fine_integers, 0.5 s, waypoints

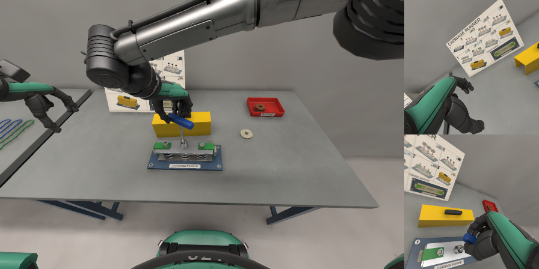R 443 102 1015, 0 0 -100, 86 -51 0, 21, tips 15 29 125, 21 64 126, 4 65 126, -12 66 121, -27 67 109. L 427 418 1016, 0 0 -100, -99 -16 0, 72, tips 15 -3 124, 24 -90 125, 6 -90 125, -10 -40 66, -22 -39 59. Base. Camera 139 3 1287, 65 2 -76, 2 -100 0
44304,10157,101461,27318,15492,-2,2116,1501,2852,12457,2088,6394,12595,397,6543,12585,-1218,6560,12145,-2733,6711,10942,42661,41848,101581,23878,-20322,6,7187,1490,-317,12446,2366,-8994,12532,632,-9014,12526,-1003,-3993,6602,-2170,-3864,5932,0,0,0

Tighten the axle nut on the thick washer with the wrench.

44250,10062,101516,27310,15523,69,181,1643,4286,12108,2101,5340,12357,395,5901,12529,-1222,5541,12156,-2731,5654,10942,42609,41751,101687,23884,-20332,11,7179,1495,-342,12448,2364,-9011,12532,629,-9031,12528,-1010,-3996,6617,-2131,-3894,5856,3,-1,-3
